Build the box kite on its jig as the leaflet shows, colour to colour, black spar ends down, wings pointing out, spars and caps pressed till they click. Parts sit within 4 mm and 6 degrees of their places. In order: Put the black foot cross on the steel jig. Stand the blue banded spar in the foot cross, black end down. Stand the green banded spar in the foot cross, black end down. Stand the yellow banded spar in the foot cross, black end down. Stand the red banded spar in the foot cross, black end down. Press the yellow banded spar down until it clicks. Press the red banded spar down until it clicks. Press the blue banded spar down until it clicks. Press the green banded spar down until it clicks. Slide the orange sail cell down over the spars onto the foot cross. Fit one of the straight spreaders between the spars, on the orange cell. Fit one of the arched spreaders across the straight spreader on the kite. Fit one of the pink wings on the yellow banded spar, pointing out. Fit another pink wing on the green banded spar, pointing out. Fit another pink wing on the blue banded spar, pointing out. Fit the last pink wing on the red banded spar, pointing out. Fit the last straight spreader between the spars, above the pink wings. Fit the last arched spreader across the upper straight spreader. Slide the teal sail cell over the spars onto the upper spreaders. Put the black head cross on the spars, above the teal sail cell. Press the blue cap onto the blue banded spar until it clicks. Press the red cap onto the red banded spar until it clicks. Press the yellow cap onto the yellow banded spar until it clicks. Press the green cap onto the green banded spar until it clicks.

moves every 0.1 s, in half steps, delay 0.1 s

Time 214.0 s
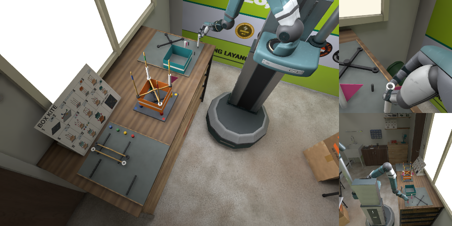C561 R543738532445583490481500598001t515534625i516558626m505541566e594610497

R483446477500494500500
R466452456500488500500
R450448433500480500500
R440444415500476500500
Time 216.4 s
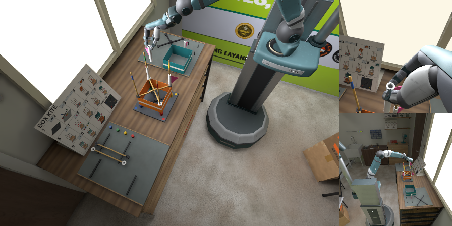C561 R470665429472583452414501552000t515534625i516558626m505541566e595596450

R457462437499492502500
R472474457499494502500
R487486478
R496494491
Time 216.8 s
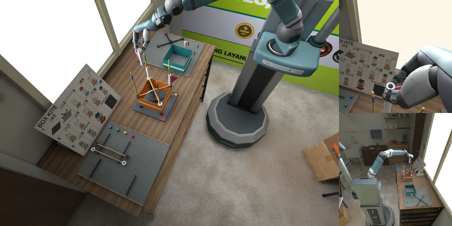C561 R461657415475583451411500545000t515534625i516558626m505541566e587601445

hold
R500500500
B501500500
B510500503
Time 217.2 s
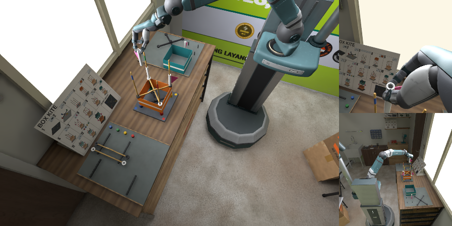C561 R460656414475583450411500545000t515534625i516558626m505541566e587602445

B525500508
B539500514
B546501516
B543501516
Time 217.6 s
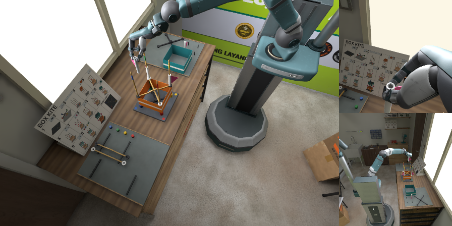C561 R457656399476583450410500543000t515534625i516558626m505541566e584602436

B532500511
B515500504
hold
hold
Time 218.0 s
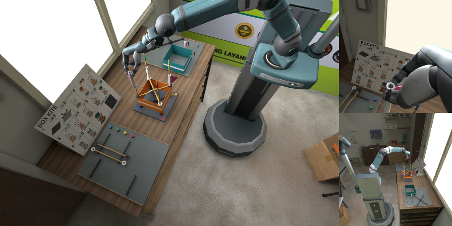C561 R454656383477583449408500540000t515534625i516558626m505541566e579602421

hold
hold
hold
hold
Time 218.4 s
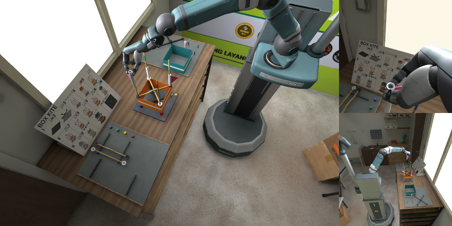C561 R454656384477583449408500540000t515534625i516558626m505541566e579602421

hold
hold
R494500519500502500500
R486498542500506500500
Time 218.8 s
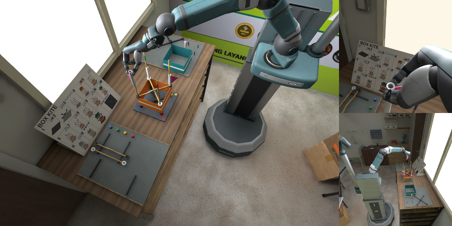C561 R454656384477583449409500540000t515534625i516558626m505541566e579602421

R479496565502508501500
R475496576502510501500
R476498574502510501500
R479498565502510501500
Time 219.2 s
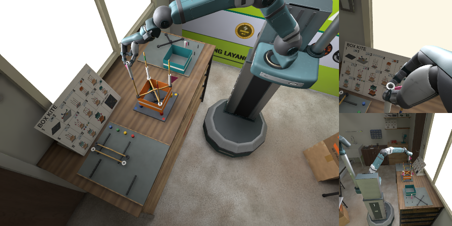C561 R450656398474583452411499546000t515534625i516558626m505541566e577603425

R485502546
R493506527
R498504514500502500500
hold
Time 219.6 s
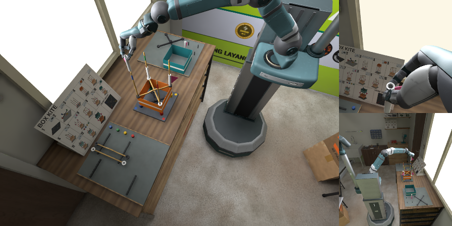C561 R447656406472584453413499550000t515534625i516558626m505541566e576604428

hold
hold
R499510502
R499518502498502499500
R497520501
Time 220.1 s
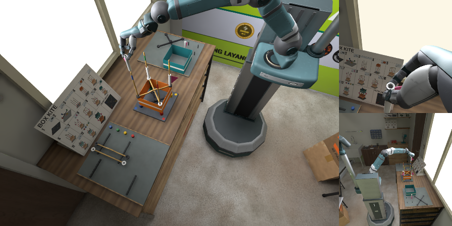C561 R447657407472584453413499550000t515534625i516558626m505541566e575604428

R500516500
R500514500
R500512500
R500516500
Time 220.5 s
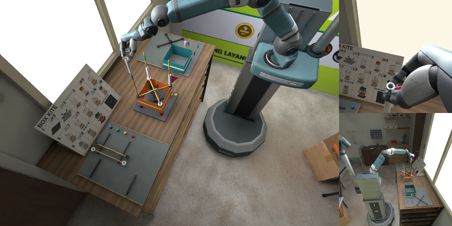C561 R447661407472583453414500551000t515534625i516558626m505541566e575605428

R500518500
R502512501
hold
R500500500
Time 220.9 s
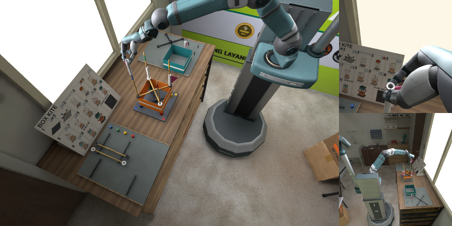C561 R447664407472583453414500551000t515534625i516558626m505541566e574605428

hold
hold
hold
R501504498508492496500
R497510497518484491500
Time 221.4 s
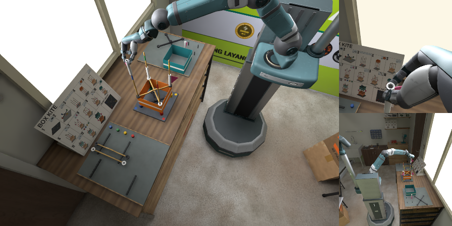C561 R447664407472584453414499550000t515534625i516558626m505541566e574605428

R495516496525476487500
R493520496532468485500
R496522494534462486500
R496522492535460488500
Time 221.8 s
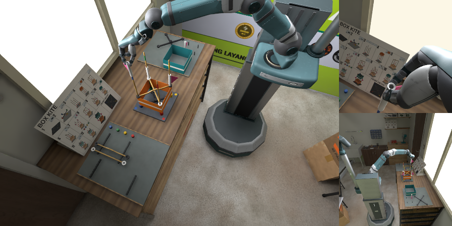C561 R446668406488594467405500532000t515534625i516558626m505541566e569610427

R498520493534458492500
R498520493535456497500
R499520491534454500500
R499520491533454502500
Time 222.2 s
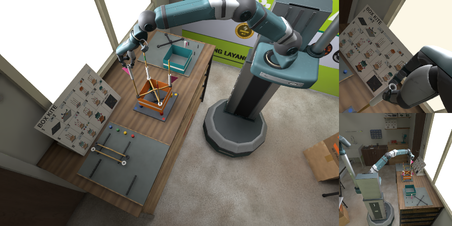C561 R446672406499599490400500502001t515534625i516558626m505541566e564617425

R501520492532454504500
R502520494532454506500
R504522495531456508500
R506522494532456512500
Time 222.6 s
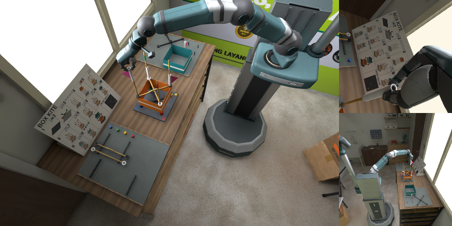C561 R446677405495599513405500469001t515534625i516558626m505541566e562620424

R506524494530456516500
R506524494532458519500
R508528496531460521500
R508528496532462525500
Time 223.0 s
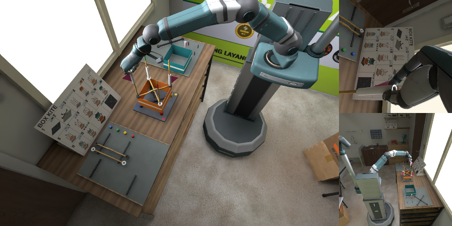C561 R446682405477592531419500441001t515534625i516558626m505541566e565616423

R508528496529466526500
R507528498527472528500
R504534499518480521500
R504542499511488512500
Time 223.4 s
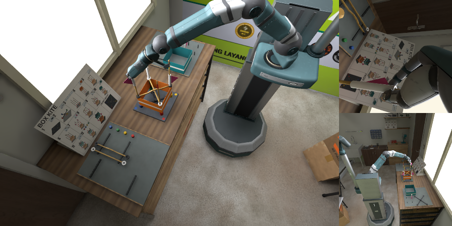C561 R447687405452578540435500424001t515534625i516558626m505541566e569611422

R503560499
R500574500501498503500
R497572501
R500562500500500500500
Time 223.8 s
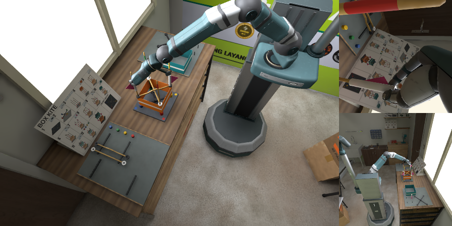C561 R447700405448575541438500422001t515534625i516558626m505541566e566614421

R502546501
R502534501
R500528500
R500524500
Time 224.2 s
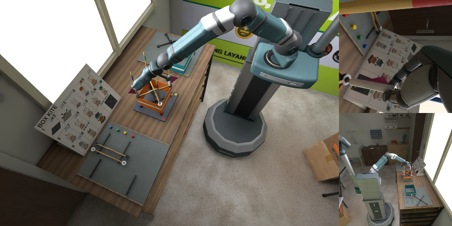C561 R447709405448575541438500422001t515534625i516558626m505541566e563619421

R500516500
hold
hold
hold
